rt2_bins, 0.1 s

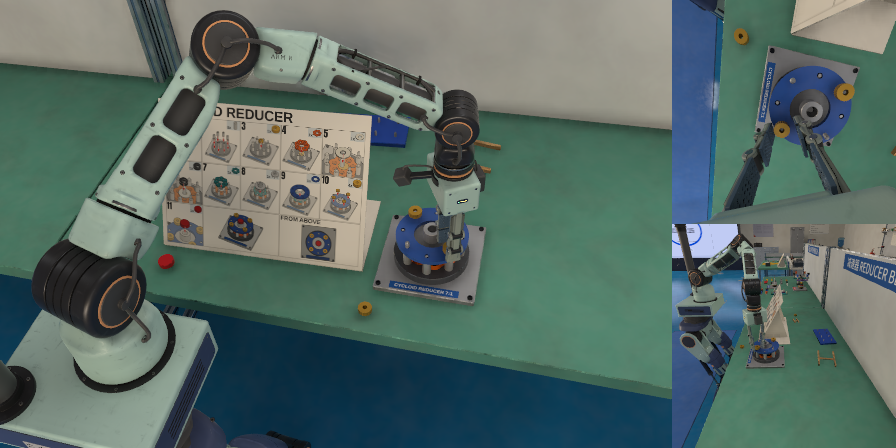R 407 -424 102, 0 0 -100, 89 45 0, 36. Base. Camera -388 -499 1024, 64 23 -74, 25 -96 -8

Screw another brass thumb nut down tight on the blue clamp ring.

0 128 128 128 128 128 170 188 128 128 128
